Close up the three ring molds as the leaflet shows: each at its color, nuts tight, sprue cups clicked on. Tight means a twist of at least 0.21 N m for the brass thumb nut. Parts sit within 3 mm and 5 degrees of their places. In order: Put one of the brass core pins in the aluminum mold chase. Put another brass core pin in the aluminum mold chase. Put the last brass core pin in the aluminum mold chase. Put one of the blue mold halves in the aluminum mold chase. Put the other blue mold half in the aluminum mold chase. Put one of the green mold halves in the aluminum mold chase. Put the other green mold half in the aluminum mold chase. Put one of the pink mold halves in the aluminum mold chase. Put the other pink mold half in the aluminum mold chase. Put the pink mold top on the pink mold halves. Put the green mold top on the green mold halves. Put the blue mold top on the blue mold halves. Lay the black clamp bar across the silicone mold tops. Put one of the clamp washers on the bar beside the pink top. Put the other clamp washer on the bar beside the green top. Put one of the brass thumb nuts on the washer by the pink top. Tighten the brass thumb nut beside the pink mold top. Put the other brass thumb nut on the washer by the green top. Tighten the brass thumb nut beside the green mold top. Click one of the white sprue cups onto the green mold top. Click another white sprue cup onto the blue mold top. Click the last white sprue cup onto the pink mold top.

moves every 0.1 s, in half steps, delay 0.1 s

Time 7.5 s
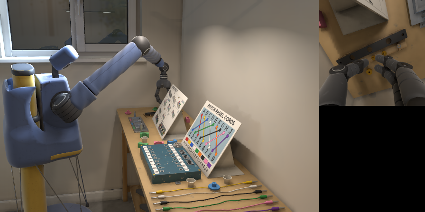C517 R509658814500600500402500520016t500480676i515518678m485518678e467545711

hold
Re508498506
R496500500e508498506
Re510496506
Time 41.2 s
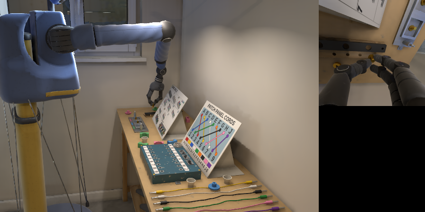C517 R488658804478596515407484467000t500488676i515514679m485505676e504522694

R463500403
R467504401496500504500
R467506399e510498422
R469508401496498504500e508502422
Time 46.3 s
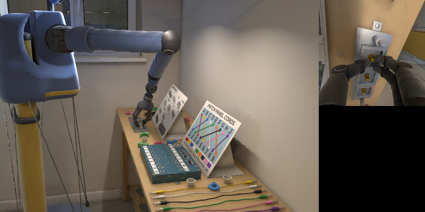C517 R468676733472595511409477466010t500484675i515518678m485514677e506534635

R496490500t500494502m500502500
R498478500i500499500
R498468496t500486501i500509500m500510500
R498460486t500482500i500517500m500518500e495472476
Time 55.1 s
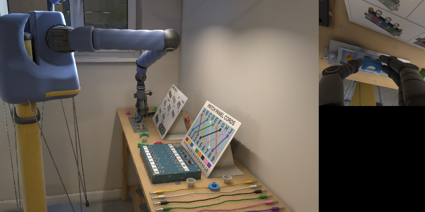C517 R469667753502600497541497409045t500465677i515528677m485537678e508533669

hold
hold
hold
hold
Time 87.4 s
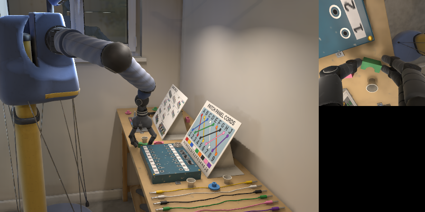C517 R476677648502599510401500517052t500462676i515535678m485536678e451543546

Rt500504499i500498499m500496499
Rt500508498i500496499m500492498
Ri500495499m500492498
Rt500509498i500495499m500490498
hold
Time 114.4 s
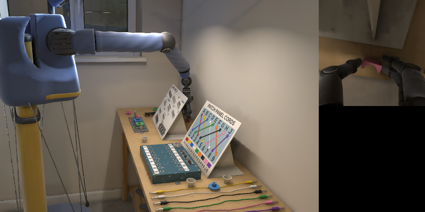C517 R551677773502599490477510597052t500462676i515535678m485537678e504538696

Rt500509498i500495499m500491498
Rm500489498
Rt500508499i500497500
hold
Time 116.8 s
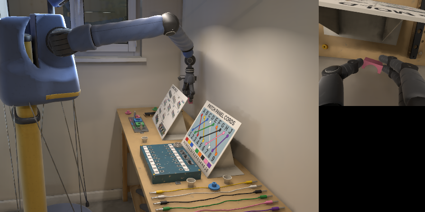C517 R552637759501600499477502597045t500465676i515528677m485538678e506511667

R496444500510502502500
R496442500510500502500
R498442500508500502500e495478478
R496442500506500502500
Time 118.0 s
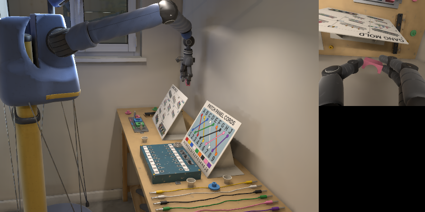C517 R544604759500599510477490597045t500465676i515528677m485538678e502496652

R402490501e497498478
R408506505e500504488
R412528508
R414546510
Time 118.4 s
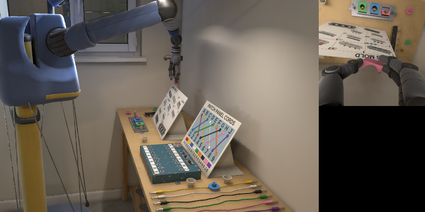C517 R524603758500599510477490597045t500465676i515528677m485538678e501494646

R412558510
R410562509e512538512
R410564511498498500500e511532526
R412566510496494498500e509530544
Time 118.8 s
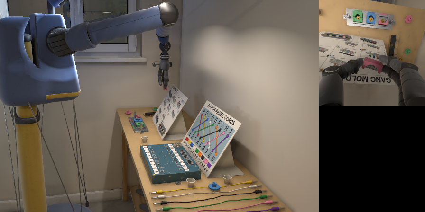C517 R505615761500600510477490597045t500465676i515528677m485538678e503500648

R414568512492490496500t500509498i500499500
R414570514490490494500
R416568514488490494500
R414570512486488494500e503532590
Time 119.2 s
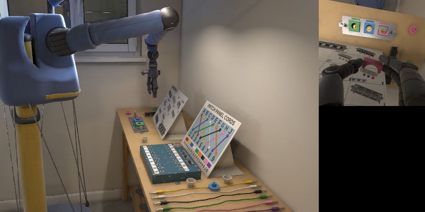C517 R487631763502600504472497596045t500466676i515527677m485538678e505506661

R416570512488488494500e497532596
R416570512490488494500
R416568512492488494500
R420566510494490496500t500507498i500501500m500488498
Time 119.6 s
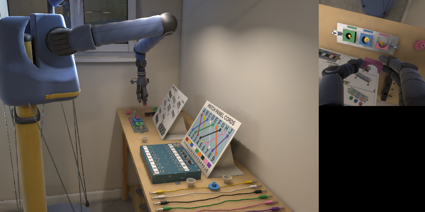C517 R470646766506600495463507593045t500466676i515527677m485538678e504513683

R428558510
R440550508500498500500e491540548
R452540505t500508498e491534538
R466530505
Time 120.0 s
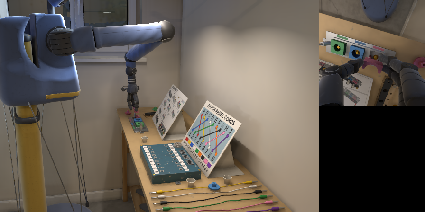C517 R455660768508599493459510591045t500466676i515528677m485538678e502523698

R478524503i500499500m500487498
R488518502
R494512502
R498506502
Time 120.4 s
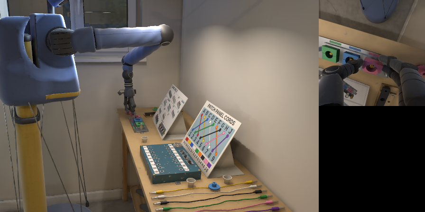C517 R450666768508599493459510591045t500466676i515527677m485538678e501528702

hold
R498498500
hold
hold
Rt500507498i500501500m500488498
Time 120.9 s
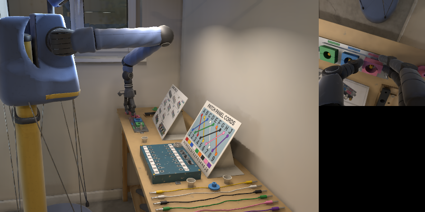C517 R450667768508599493459510591044t500466676i515527677m485538679e502529702

R498502500
R500508502
R500510502
R500508500t500508499m500487498
R502506500t500509498i500499499
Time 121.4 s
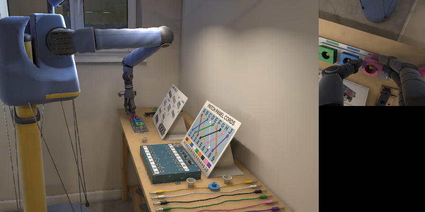C517 R450669768508599493459510591045t500466676i515528677m485538679e502530702

R504506502
R506502504i500499500
R508500504
R508498502
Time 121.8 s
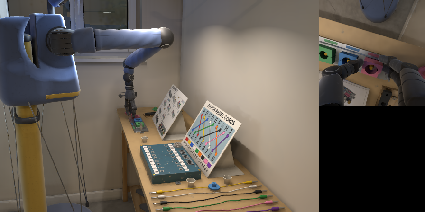C517 R452671769508599493459510591044t500466676i515527676m485538679e502532702

R502500500t500507498i500501500m500488497
R498500502m500489498
R496502502
R498504502m500487497
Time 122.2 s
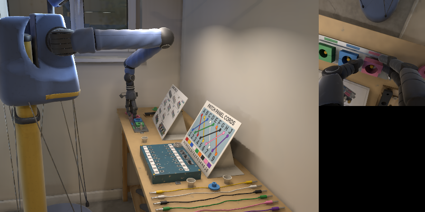C517 R453671769508599493459510591045t500466676i515527676m485538679e502532701

R498504500t500508498i500499500
R498506500t500509498
R496508500
R496506502
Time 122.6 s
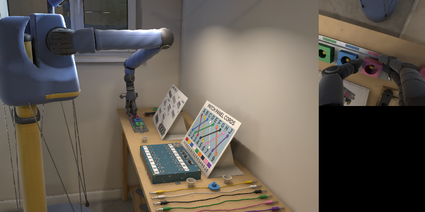C517 R453672769508599493459510591045t500466676i515527676m485538679e502533701

R498504502
hold
R498498500
hold
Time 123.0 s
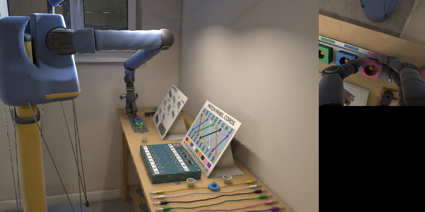C517 R453673769508599493459509591044t500466676i515527676m485538678e502534701

hold
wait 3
R496498502t500507498m500490498
Rt500503500m500496500
R496498504t500499500i500501500m500501500
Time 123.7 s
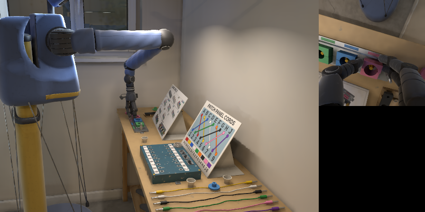C517 R453673769508599493459510591045t500465676i515527676m485538678e502534701

R496498504t500498500i500502500m500502500
Rt500497500i500504500m500504500
R496496502
R496488502
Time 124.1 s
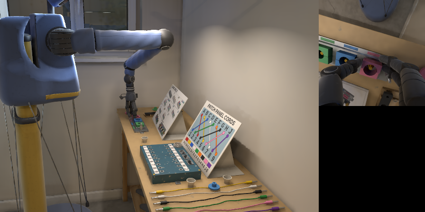C517 R453673769508599493459510591050t500462677i515529676m485540678e502534702

R498478502i500502500m500501500
R496466504i500506501m500497500
R492458510t500504500i500499502m500495500
R489464520500502502500t500512500i500491502m500488500
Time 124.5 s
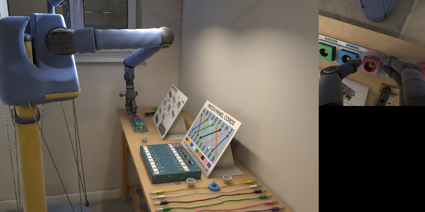C517 R452668770508599493459509591053t500462677i515533677m485541678e502531701

R487472532t500512500m500487500
R485484546502502502500t500511500i500495500m500487500e491494526
R482490565504504504500t500505500i500496500m500494500e485502538
R476496581504506504500t500503500m500494500e483512546
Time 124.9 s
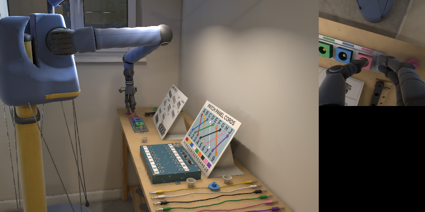C517 R450663778507600494460508592029t500474677i515524678m485527678e500528705

R475500591504506506500t500503499i500496499m500498499e481520551
R473504595506506506500t500501500i500499500m500497500e478522555
R475504591506506504500
R480508579506504504500i500501500m500499500
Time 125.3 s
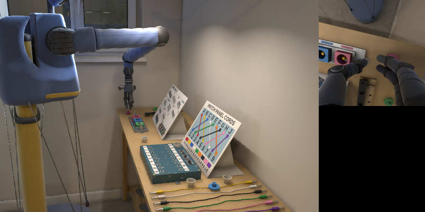C517 R445664797502600497465504593023t500477676i515522678m485523678e496531717

R484510566504504504500t500499500
R487514550504504502500
R489514538
R493516524
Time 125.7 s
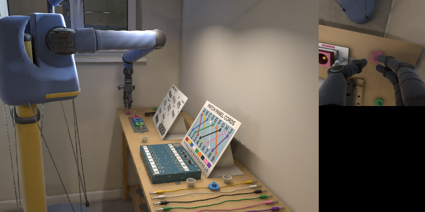C517 R442667811500600499467501595024t500476676i515522678m485522678e492536726

R494514514
R496510506
R496506502
R498502500
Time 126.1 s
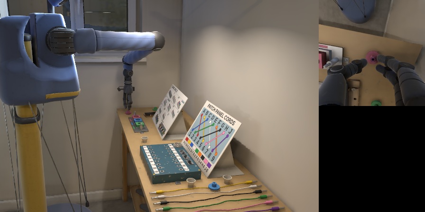C517 R442670813500600500467500595024t500476676i515522678m485522678e490539729

hold
R498498500
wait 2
R498506500
R498514500e498508504
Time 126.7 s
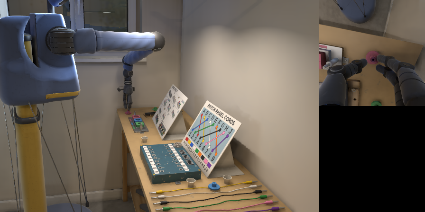C517 R442670813500600500467500595024t500476676i515522678m485522678e490539729

R498520500
R498520500
R498518500
R498514500
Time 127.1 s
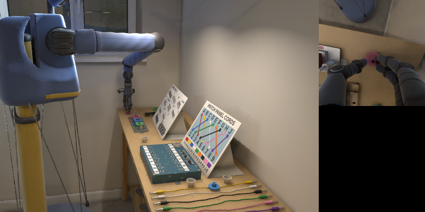C517 R442674813500600500467500595024t500476676i515522678m485522678e490541729

hold
R496500502
R496498502t500504500i500496500m500496500
Rt500505500i500495500m500495500
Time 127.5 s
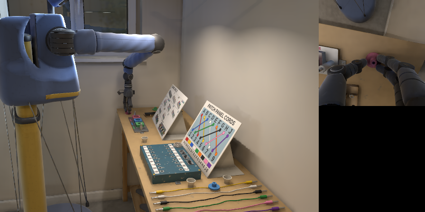C517 R442676813500600500467500595024t500476676i515522678m485522678e490543729

Ri500495500m500495500
Rt500505500i500495500m500495500
Rt500505500i500495500m500495500
Ri500495500m500495500
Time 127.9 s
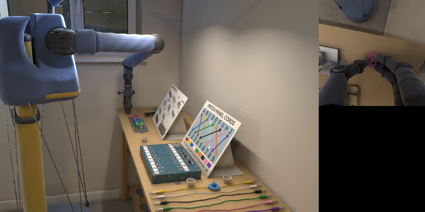C517 R442676813500600500467500595014t500481676i515517678m485517678e490543729

Rt500499500i500499500m500495500
Rt500503499i500497499m500498499
Rt500507497i500495498m500496498
Rt500510496i500494497m500496497
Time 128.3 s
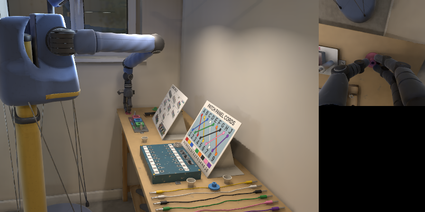C517 R442676813500600500467500595011t500482677i515515679m485514679e490543729

Rt500507497i500495498m500496498
Rt500507498i500494498m500495498
hold
hold
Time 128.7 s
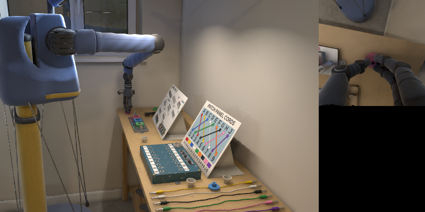C517 R442676813500600500467500595008t500484676i515515678m485514678e490543729

R498486500t500507497
R498474500m500494498
R500466496t500508497i500493497
R502466488
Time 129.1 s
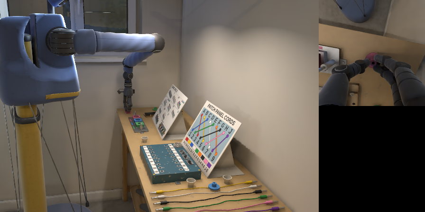C517 R442675813500600500467500595008t500484676i515515678m485514678e490541729

R507468474
R515470458
R522468439t500508497e530468441
R526466423500500502500e534468425
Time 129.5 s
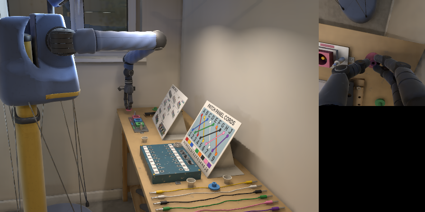C517 R444668809500600500467500595008t500484676i515515678m485514678e493537723

R530462415502498502500t500509496i500492497m500493497e537466409
R532464413
R532468423
R528482435m500493498
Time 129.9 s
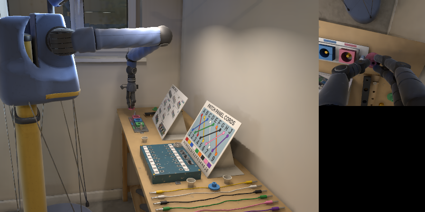C517 R451660790500600502466498594007t500485676i515515678m485514677e501529704

R526496441
R522510443
R517520454500500500500e513512448
R513522464e509512460
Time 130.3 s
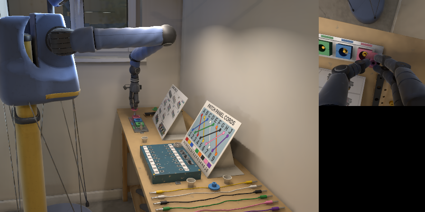C517 R457659776499600502467498594007t500485676i515515678m485514678e505528690

R507518478e505512476
R502516488e504510488
R498514496498500500500e504512492
R498508500
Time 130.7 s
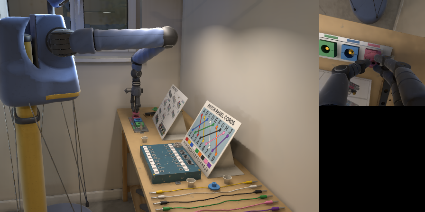C517 R459663771499600502466498594007t500485676i515515678m485514678e506530684

hold
hold
R498498500
hold
hold
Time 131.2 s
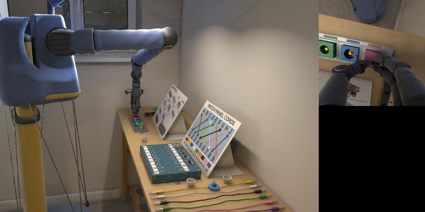C517 R459665770499600502466498594007t500485676i515515678m485514678e506531684

hold
R498500502
R498502502
R498504500
R498502500502500500500
R498502500
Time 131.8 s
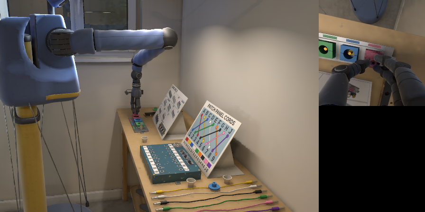C517 R460666770499600501466498594007t500485676i515515678m485514678e506532685

R498502500
hold
R496502502
R496504502
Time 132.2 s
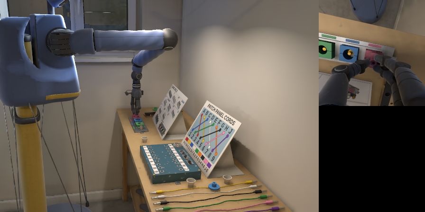C517 R460667770499600502466497594007t500485676i515515678m485514678e506533684

R496504500
R498504500
R498506500
R496506500
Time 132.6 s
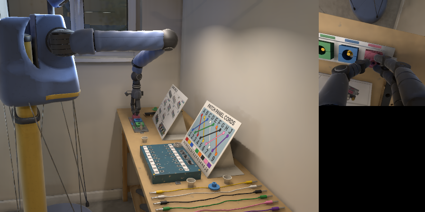C517 R460668770499600502466497594007t500485676i515515678m485514678e506534684

hold
R496500502
hold
hold
R498498500
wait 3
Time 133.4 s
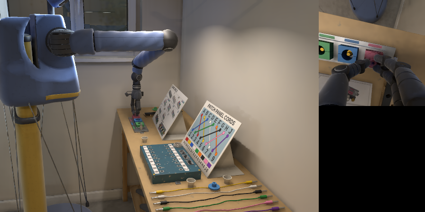C517 R460668770499600502466497594009t500484676i515515678m485514678e506534684

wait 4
Rt500506498i500495498m500495498
Rt500502500i500498500m500499500
Rt500499500i500501500m500501500
Rt500498500i500502500m500502500
Rt500497500i500504500m500503500
Rt500495500i500505500m500505500
Rt500493500i500507500m500508500
Rt500492500i500504500
Rt500497500m500503500
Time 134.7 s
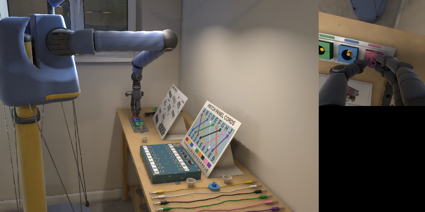C517 R460669770499600502466497594016t500480676i515519678m485518678e506534684

hold
R498494500
R496486502
R496478504
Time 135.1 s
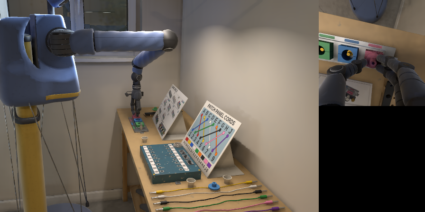C517 R460669770499600502466497594025t500475676i515522678m485522678e506534684

R500472510
R507472518
R515476536
R524484553
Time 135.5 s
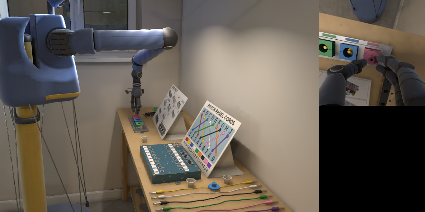C517 R461663772499600503466497594024t500476676i515522678m485522678e506531684

R534490571502500500500e491496538
R540494585e491500542
R545498591504502500500e487506550
R543504593504502502500e487512550
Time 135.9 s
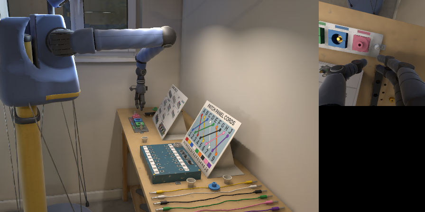C517 R468661786499600503466496594024t500476676i515522678m485522678e504530693

R545506595504500500500
R545508593504500500500
R545508595506500500500
R545510595e478518563
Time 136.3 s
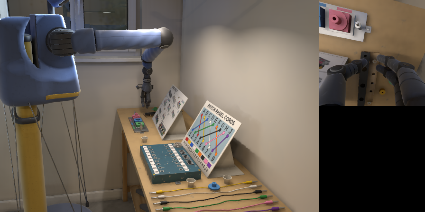C517 R478663806497600505467494594024t500476676i515522678m485522678e501533705

R543510591506500498500e476518563
R541508589506502498500e472522563
R538508581e472522563
R532506569504500500500e474520557
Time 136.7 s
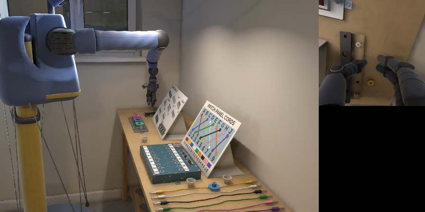C517 R488666826496600508467491594024t500476676i515522678m485522678e495536719

R524506553
R517506542
R509514526
R504512514
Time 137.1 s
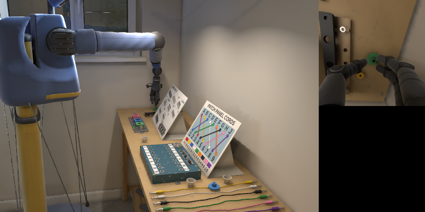C517 R494667837495599509467490594024t500476676i515522678m485522678e489540730

R502510504
R498506502
hold
hold
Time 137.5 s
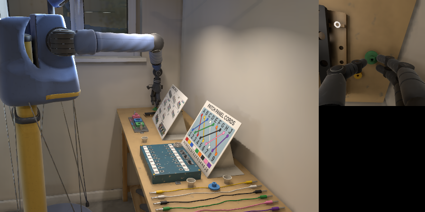C517 R495670840496599510467490594024t500476676i515522678m485522678e488542732

hold
R498506500
R500514500
R498520498
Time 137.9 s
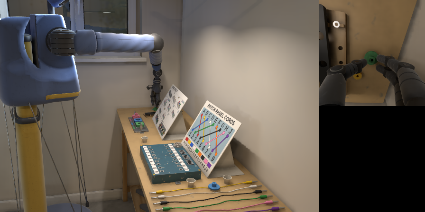C517 R495671840496599510467490594024t500476676i515522678m485522678e488542732

R498520500
R498518500
R498512500
hold
